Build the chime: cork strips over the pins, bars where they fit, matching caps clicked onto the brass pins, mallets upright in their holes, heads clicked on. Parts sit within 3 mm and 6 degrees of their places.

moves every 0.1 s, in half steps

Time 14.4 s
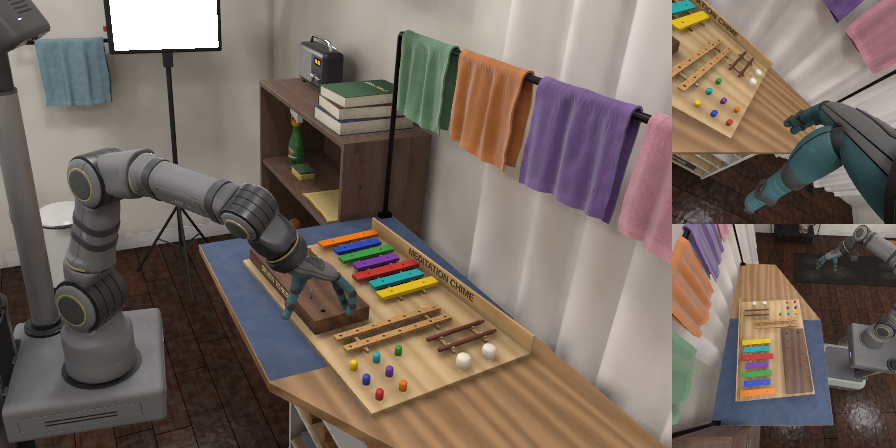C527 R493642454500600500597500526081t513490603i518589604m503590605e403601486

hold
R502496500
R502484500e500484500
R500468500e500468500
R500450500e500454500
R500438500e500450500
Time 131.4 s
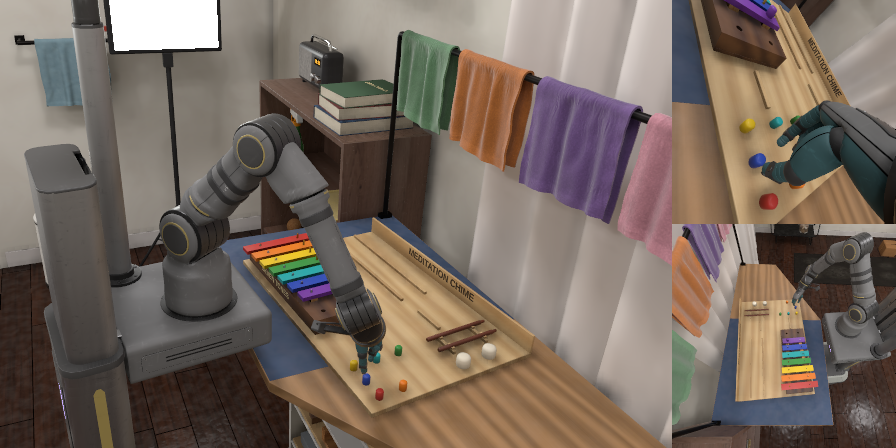C527 R518695489500600500542500591014t512521605i513558605m505537562e470585488

hold
hold
hold
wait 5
R501514502500502502500
R501528502
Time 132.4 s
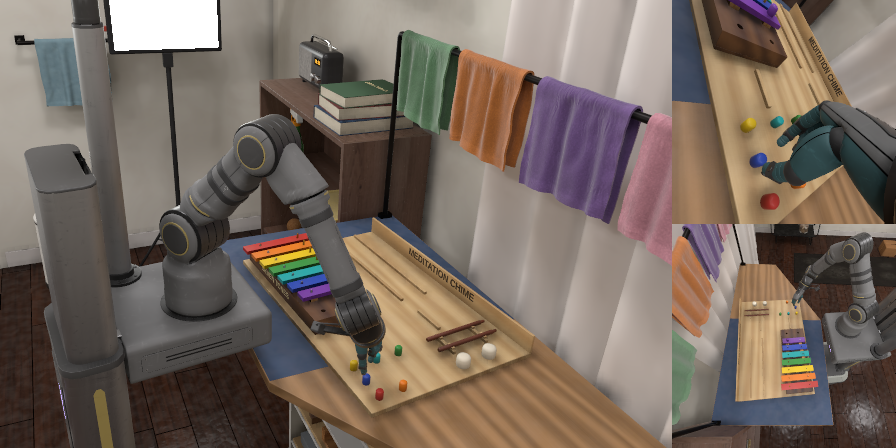C527 R518695489500600500542500591014t512521605i513558605m505537562e471585488

R501538502
R500536502
R500530500
R500522500
hold
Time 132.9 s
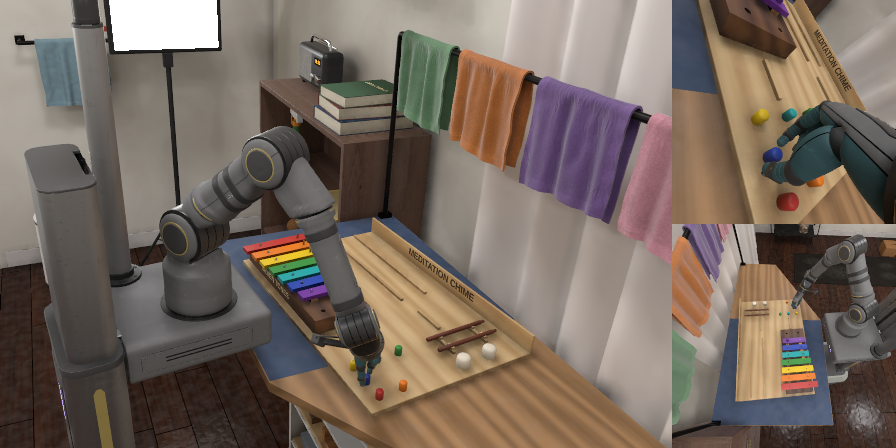C527 R518703489499600500543500590014t512521605i513558605m505537562e474590485

hold
hold
hold
Rt500506500i500495500
hold
Rt500507500i500495500
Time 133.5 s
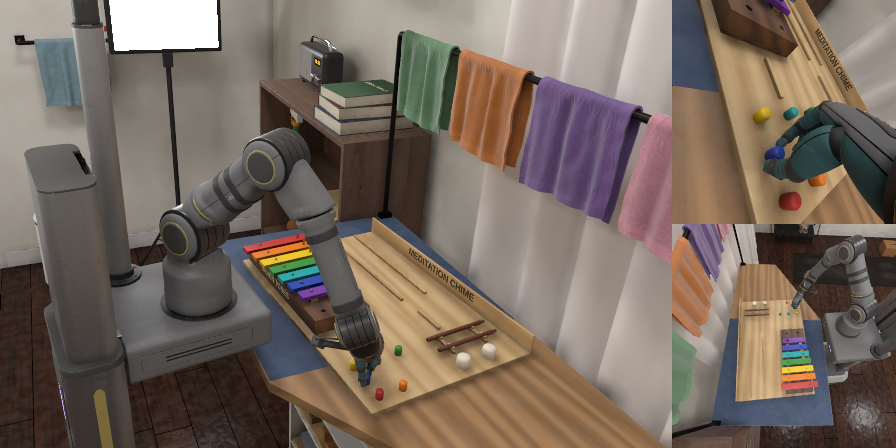C527 R518703489500600500543500590007t512526605i513554605m505537562e474590485

Rt500506500i500495500
Rt500506500i500495500
Rt500503499i500497499
Rt501507498i501494498m500500499
Rt501510496i502490496m500500497
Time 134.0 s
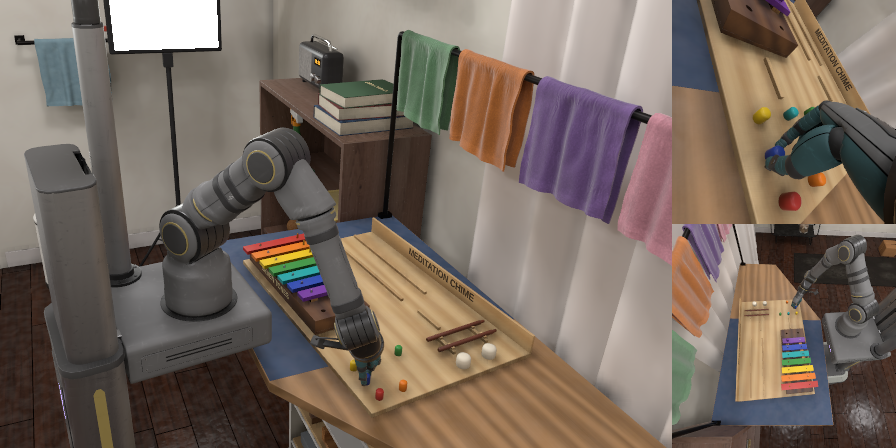C527 R518703489500600500543500590003t512529605i513552605m505537562e474590485

R502494500
R502482500t501511496i501490497m500500497
R501462504500498500500m500500497
R498442508500494500500
R497428522500488500500
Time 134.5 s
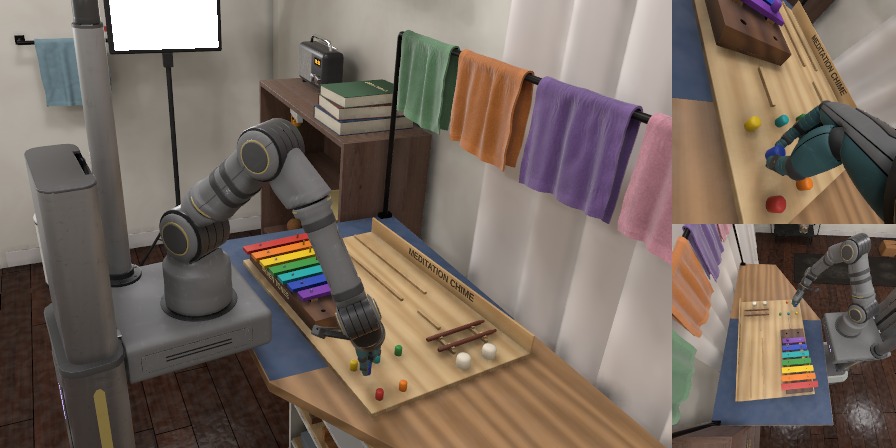C527 R518696490500600500541500591002t512529604i513552605m506537557e472587487

R491418543500480500500m500500497
R486420571502474500500
R481426592502472500500
R478440606502470500500t502510497m500500498
R476452614500468500500
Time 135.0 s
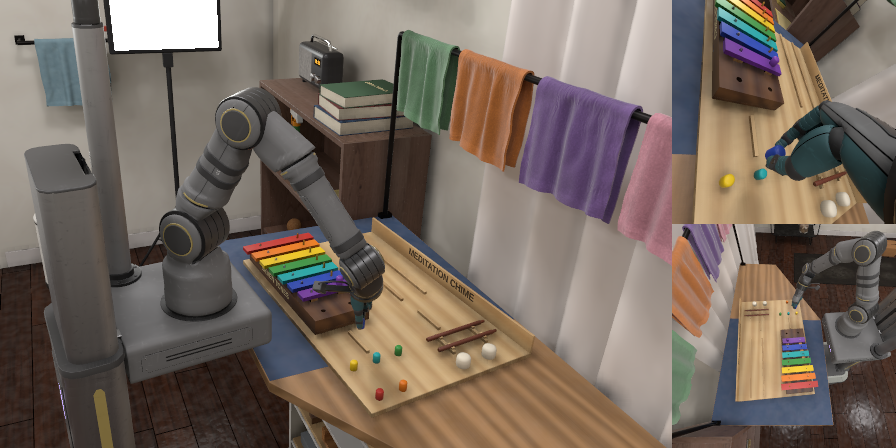C527 R514680507500600500522500597003t512529604i513552605m506537554e462577497

R474464619500466500500
R474472621500464500500
R473480623500464502500
R475486624502464500500
R475492624502466500500
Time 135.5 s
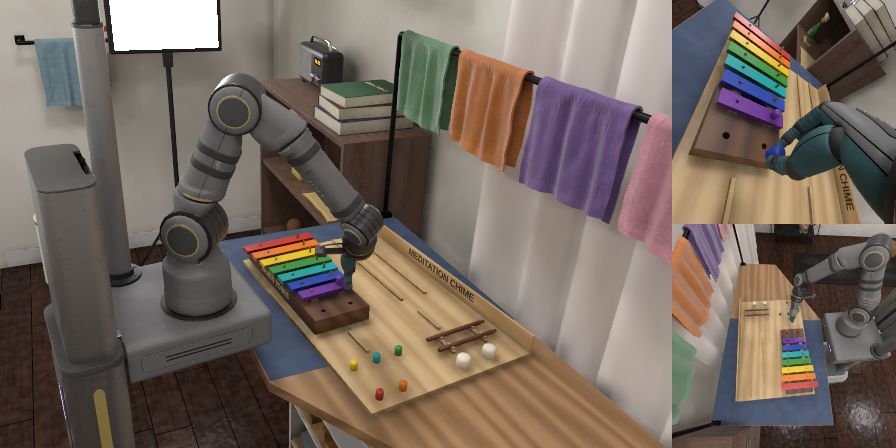C527 R508675534500600500495500600003t513529604i513552605m506537553e457574506

R473498623502466500500
R474504621500468500500
R474512619500470500500
R477520608502474500500
R482528590502480500500
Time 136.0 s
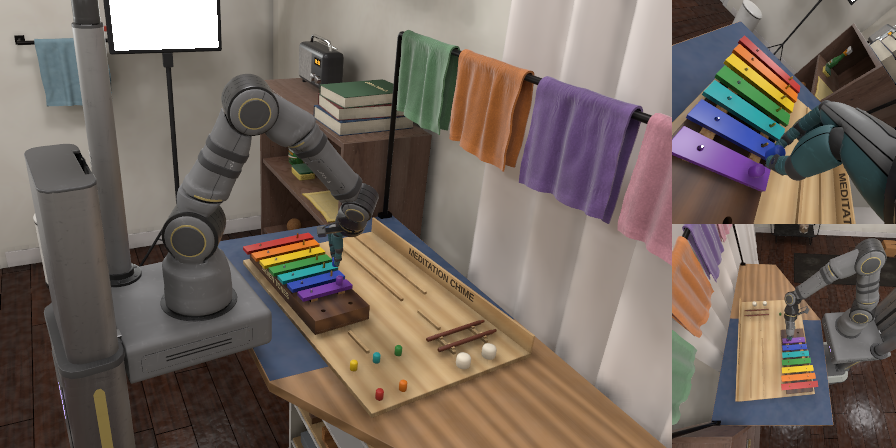C527 R502677560500600499472500596003t513529604i513552605m506537553e461575512

R488532565502484500500
R492534539
R495528519500494500500
R499516506
hold
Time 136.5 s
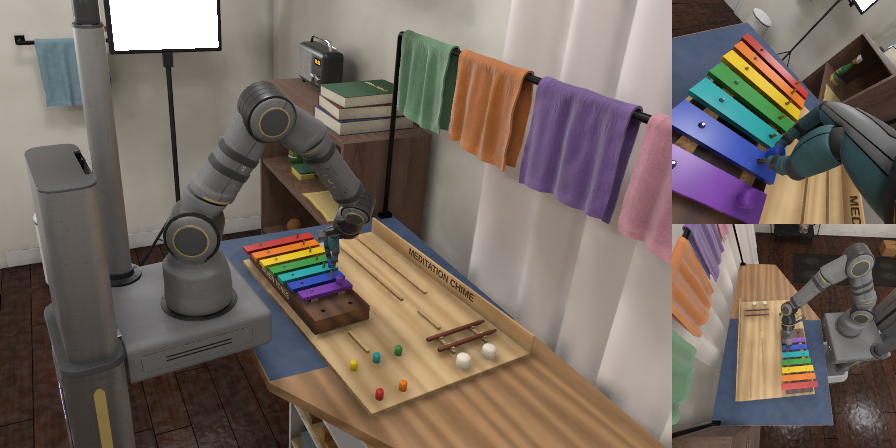C527 R500683567500600499466500594003t513529604i513552605m506537553e468579515

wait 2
R502500500
R502502500
R502506499
R501510496
R501510496
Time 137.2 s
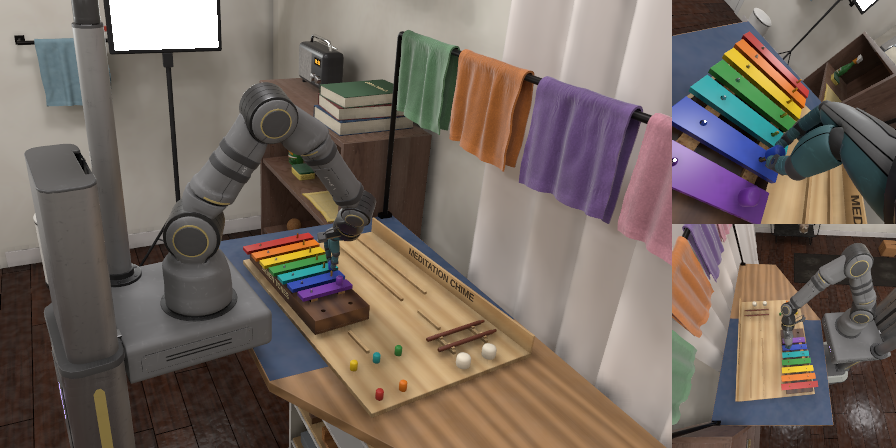C527 R501685567500600500466500594003t513529604i513552605m506537553e469580514

R500510498
R502508499
R502510500
R502510500
R500512500
